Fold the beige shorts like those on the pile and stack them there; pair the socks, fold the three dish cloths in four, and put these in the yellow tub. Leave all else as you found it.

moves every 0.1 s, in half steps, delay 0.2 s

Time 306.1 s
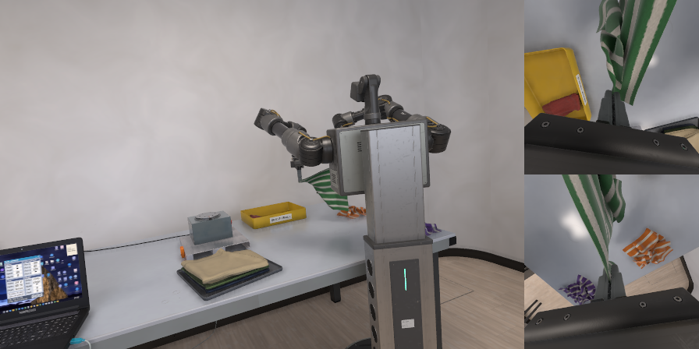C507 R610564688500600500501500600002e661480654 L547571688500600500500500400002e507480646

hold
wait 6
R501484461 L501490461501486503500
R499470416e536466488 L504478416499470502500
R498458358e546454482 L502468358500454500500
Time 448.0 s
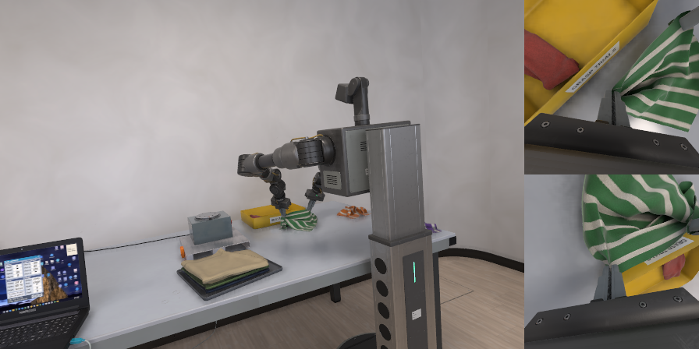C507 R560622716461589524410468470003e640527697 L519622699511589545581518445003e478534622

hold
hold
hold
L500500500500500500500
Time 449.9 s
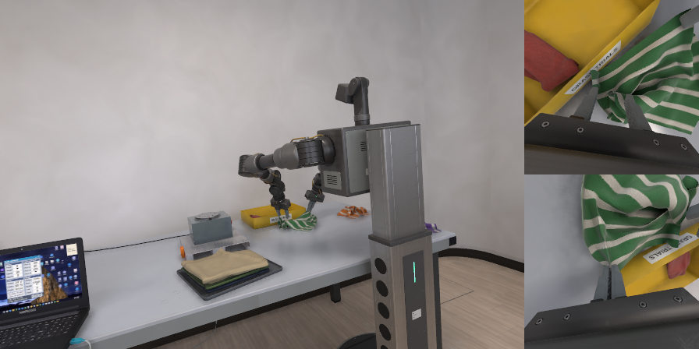C507 R560623717461589523409468473003e640529696 L519623700511589545581518445048e479535623

L502466477478494505500
L517470464477498507500
L535474452477502507500
L547482447477506507500
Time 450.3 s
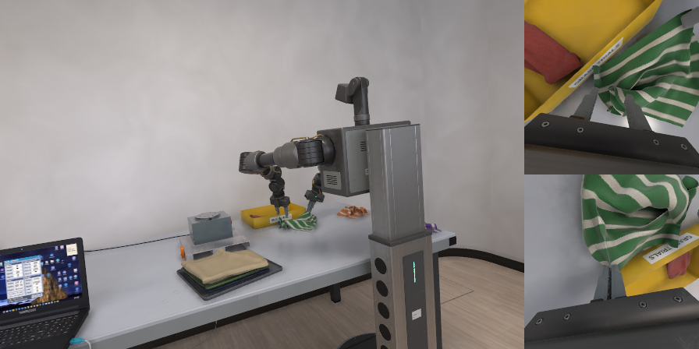C507 R560623717461589523409468473003e640529696 L518620697508593537583514446048e481530625

L551490447478506505500
L553496447478506505500
L555504453480508506500
L553510456480508506500
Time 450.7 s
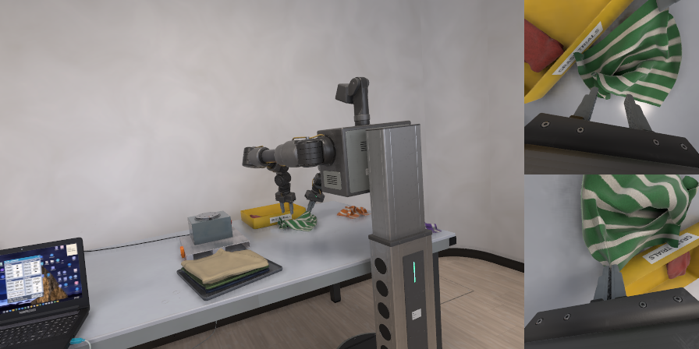C507 R560623717461589523409468473003e640529696 L526615687505597522581509442048e486525630

L555520457480508506500
L552524460480506504500
L544524467483506503500
L530518479488504503500
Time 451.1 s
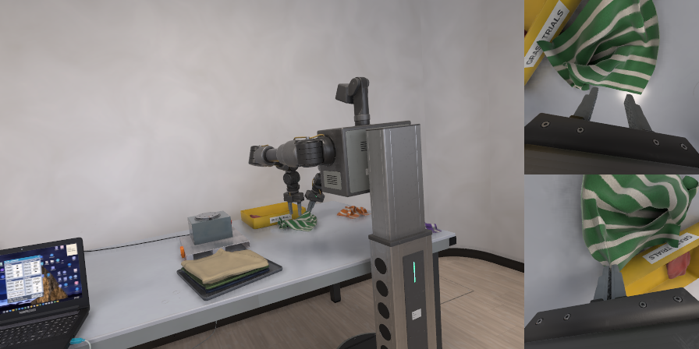C507 R560623717461589523409468473003e640529696 L537617678502600508578504437048e494525635

L518512489
L506504496
hold
hold
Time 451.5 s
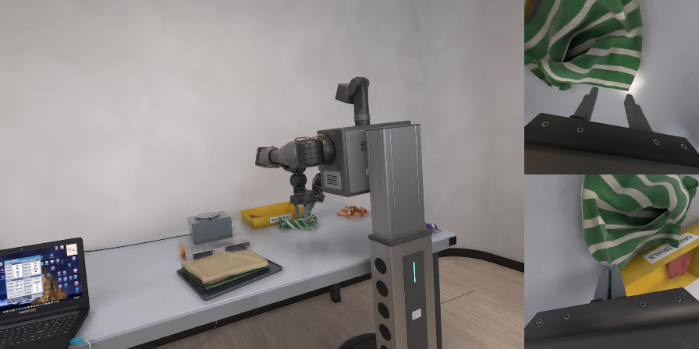C507 R560623718461589523409468473003e640529696 L544621674500600499576500435048e501528639

hold
L501510498500498500500
L501522498
L502536496500496500500
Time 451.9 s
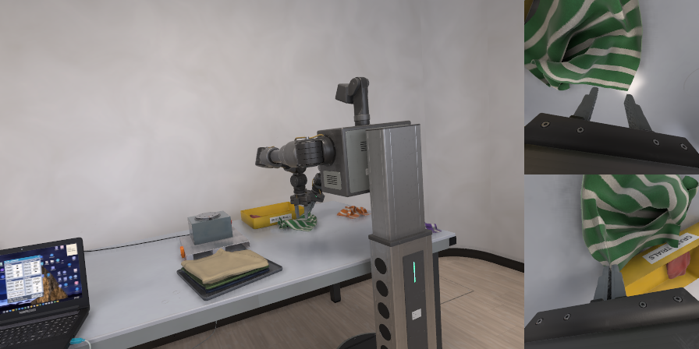C507 R560623717461589523409468473003e640529696 L544621674500600499576500435048e501528639

L503544495501496498500
L503550493501494498500
L503548495502494501500
L503538495502496501500
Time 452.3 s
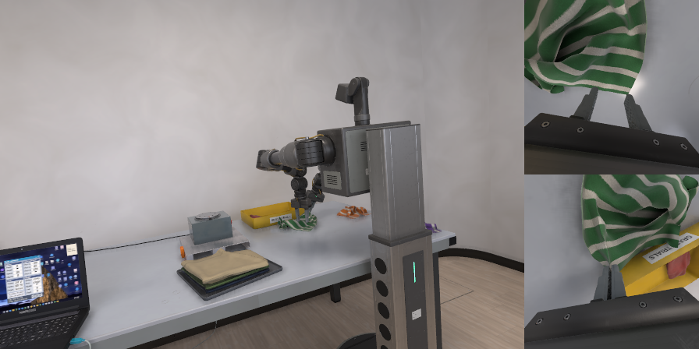C507 R560623717461589523409468473003e640529696 L544628673500600499577499437048e502532639

L503526497
L501514498500498500500
L500504500
hold
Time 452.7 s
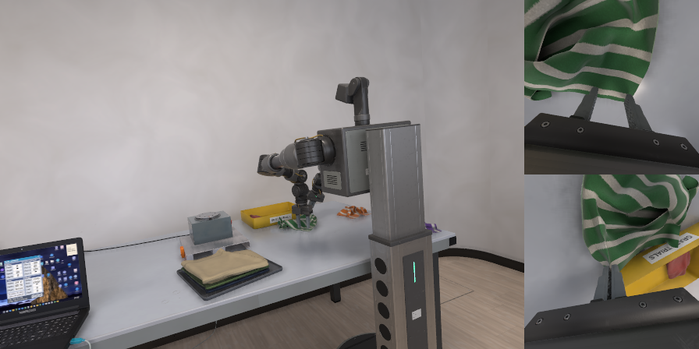C507 R560623718461589523409468473003e640529696 L545636672500600500579500439048e503538639

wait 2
L500500500
L500506500
L501512498
L501514498
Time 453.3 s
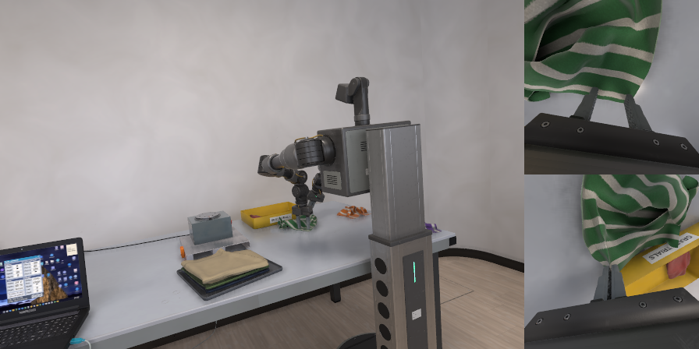C507 R560623717461589523409468473003e640529696 L545636672500600500580500440048e503539639

L500514500
L500512500
hold
hold
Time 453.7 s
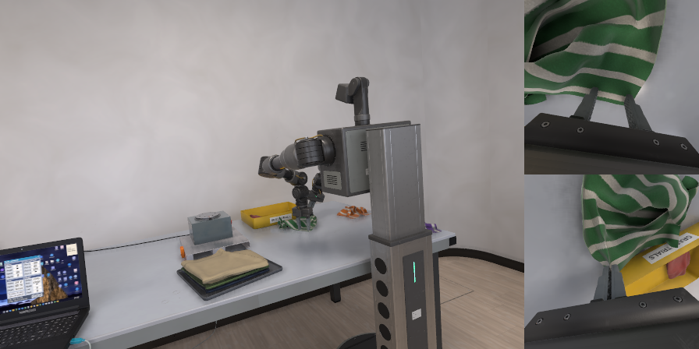C507 R560623717461589523409468473003e640529696 L545638672500600500580500440048e504540639

L500508500
L500506500
hold
hold
hold
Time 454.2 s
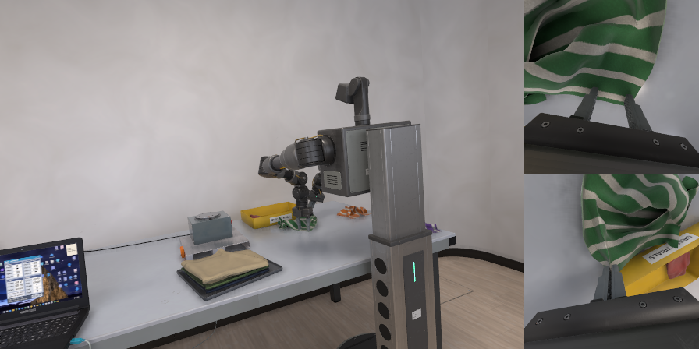C507 R560623717461589523409468473003e640529696 L545638672500600500580500440048e504540639

hold
L500506500501500498490
L500506500501500498490
L500506500500500500490
L500506500500500500490
L501506498500500500490
L499506497500500500490
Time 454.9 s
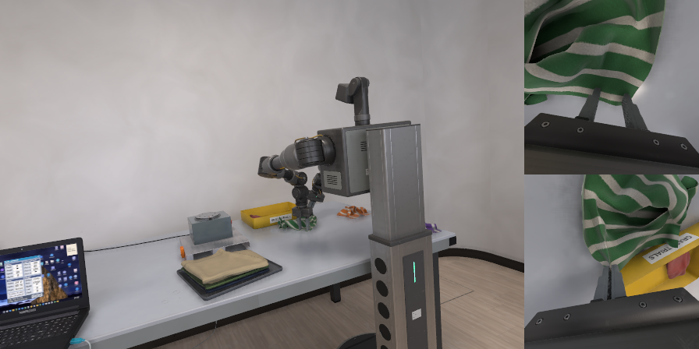C507 R560623717461589523409468473003e640529696 L545638672500600500580500440038e503540638

L499506497500500500490
L498506499500500500490
L498506499500500500491
L498506499500500500492
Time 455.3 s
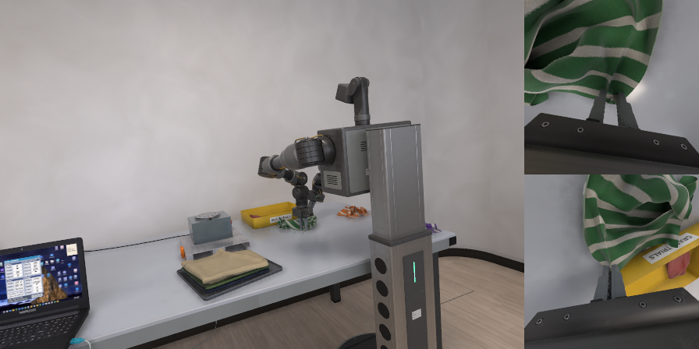C507 R560623717461589523409468473003e640529696 L545638672500600501580500440019e503540638

L500506500500500500494
L500506500498500499495
hold
hold
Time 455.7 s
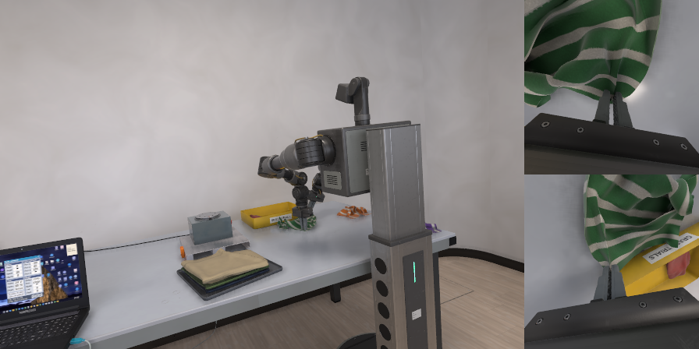C507 R560623717461589523409468473003e640529696 L545638672500600501580500440008e503540638

hold
hold
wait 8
R503494497496506498500 L499494497500502500500
R508484493492514494500 L496480494500504500500
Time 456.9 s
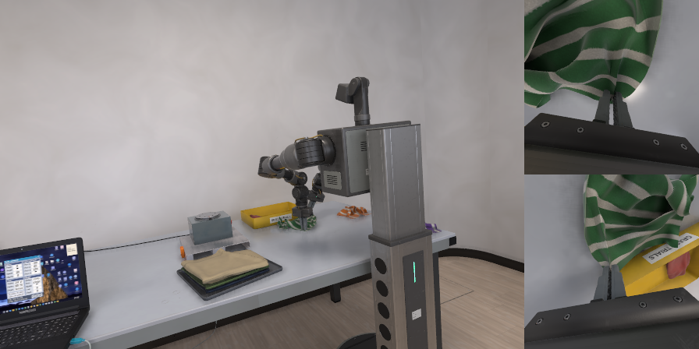C507 R560623717461589523409468473003e640529696 L545638672500600500580500440008e503540638

R511472485486524491500 L494460493500504500500
R516464481485530489500 L493448490500504500500
R516462479484532488500 L491442491499506502500
R517462477483532490500 L490442493499508502500
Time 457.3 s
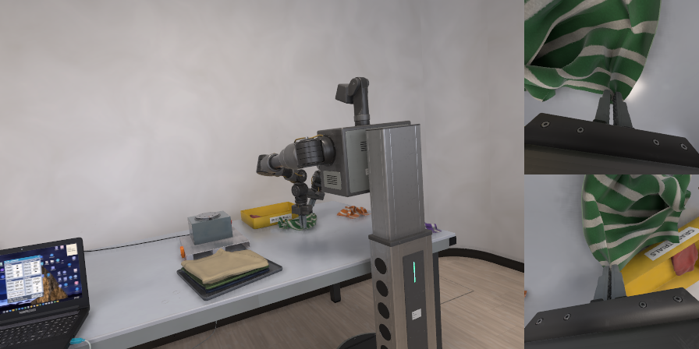C507 R562620716468592521406470486003e639526696 L544633671500600500578500438008e501538638

R518460480482534492500 L487444494500510500500
R520460481485534493500 L486446496500510500500e485444495
R516460481487536494500 L484444497498512499500e488434497
R517460482487536494500 L482444496498514499500e488438492
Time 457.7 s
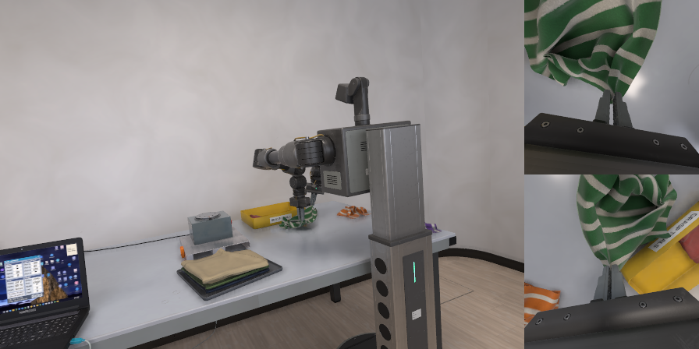C507 R565612711478596517404476511003e637521696 L542622670500600501575500433008e498529637

R518458480486536496500 L480444495500516500500e485448489
R516460479488536497500 L478446496500516500500
R516456479488538497500 L477444498500516500500e489442486
R516454481488536497500e500460496 L477440498498516499500e492434485
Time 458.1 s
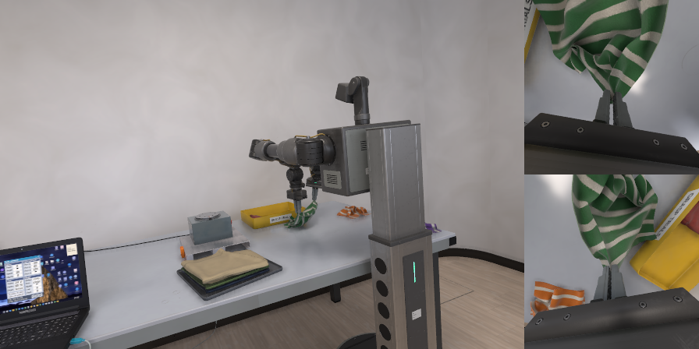C507 R569603707485598513409481537003e636516696 L538611669500600501568501426008e495517636

R516452479488536497500e499446493 L477438498499516502500
R515448478489536495500e496440489 L478436499500516500500
R513446477489538495500e493438486 L476434500500516500500
R512444479492538494500e492436483 L474432503498516499500
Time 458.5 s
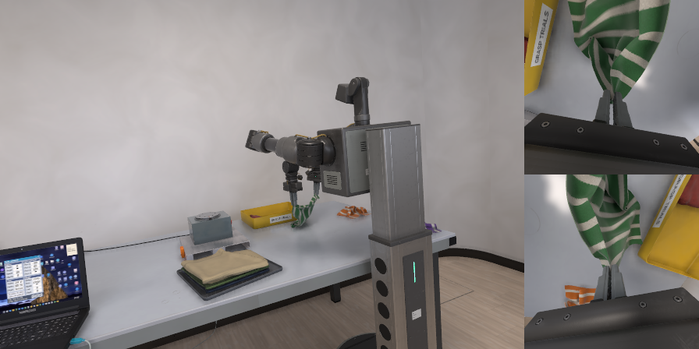C507 R572593703490599508423487563003e637506694 L533597669500600500558501418008e491503631

R511440481492538494500e491436481 L472428507500516500500
R514436480492536494500e495434478 L473426510500518500500e500438476
R512434479492536494500e496436476 L473424512500518500500e507430475
R512432479492536494500e497436474 L474424514500516500500e511434476
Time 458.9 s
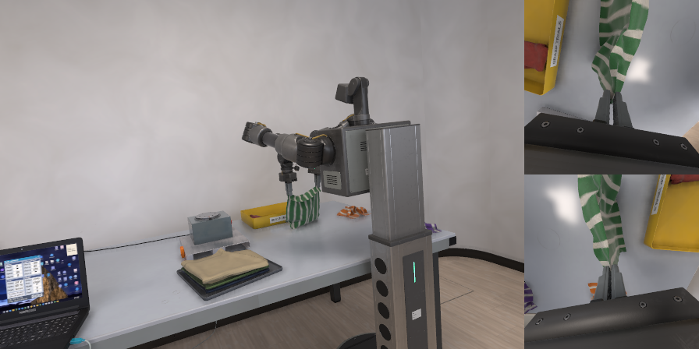C507 R575581699496600504442494581003e636493691 L527583670500600500548500412008e489492626

R508444484494530495500e497452479 L477436511499512502500
R506460487495520496500 L483458508499510502500
R503480495497510497500 L491478505
R500492500498504499500
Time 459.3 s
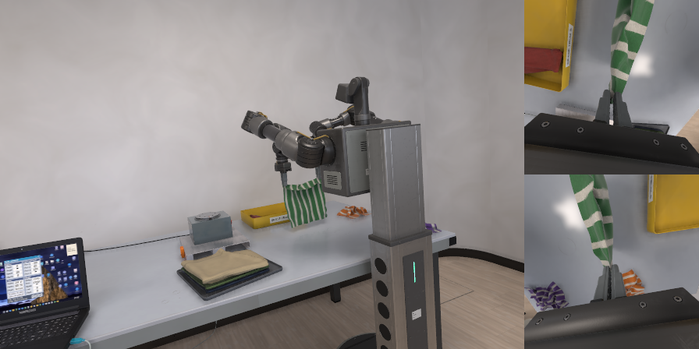C507 R576570695499600501458499591003e636484687 L523571672500600500540500408008e491483623

hold
hold
R501500498
hold
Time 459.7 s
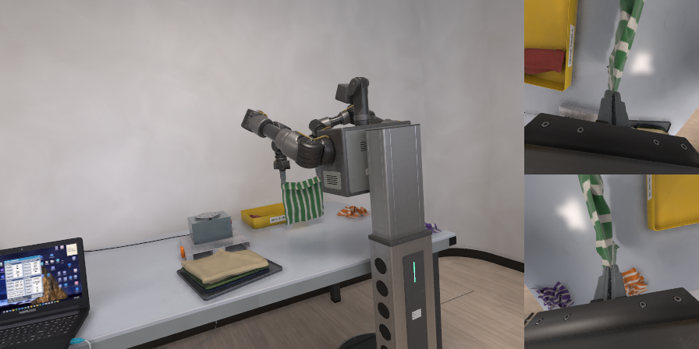C507 R576568695500600500461500592003e636482686 L522569672499600500538500408003e491481622

hold
hold
hold
hold
